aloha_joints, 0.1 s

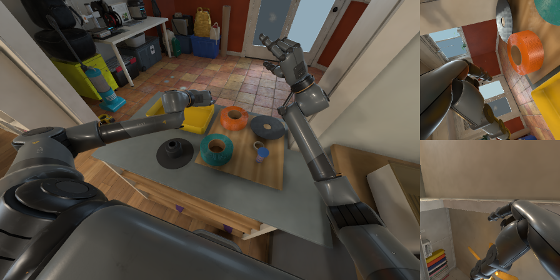R joints 39 22 -25 81 -13 41 32, 653 15 1265, 63 77 11, -43 23 87, 64, tips 17 -8 123, 29 101 125, 6 44 75, -13 40 67. L joints 28 71 -44 113 12 -27 -8, 665 247 1027, 82 32 -47, -36 93 0, 65, tips 17 9 123, 29 -101 125, 6 -44 75, -13 -40 67. Torso joints 688. Base. Camera 122 25 1437, 59 20 -78, 32 -95 0
[0.481, 1.232, -0.776, 1.972, 0.202, -0.467, -0.148, 0.67, 0.017, 0.009, 0.123, 0.029, -0.101, 0.125, 0.006, -0.044, 0.075, -0.013, -0.040, 0.067, 0.689, 0.380, -0.443, 1.418, -0.233, 0.712, 0.566, 0.66, 0.017, -0.008, 0.123, 0.029, 0.101, 0.125, 0.006, 0.044, 0.075, -0.013, 0.040, 0.067, 0.688, 0.000, 0.000, 0.000]

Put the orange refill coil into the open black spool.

[0.578, 1.146, -0.806, 1.896, 0.383, -0.566, -0.077, 0.67, 0.017, 0.009, 0.124, 0.029, -0.101, 0.125, 0.006, -0.044, 0.075, -0.013, -0.040, 0.067, 0.726, 0.364, -0.526, 1.349, -0.166, 0.530, 0.766, 0.67, 0.017, -0.008, 0.123, 0.029, 0.101, 0.125, 0.006, 0.044, 0.076, -0.013, 0.040, 0.067, 0.688, 0.000, 0.000, 0.000]
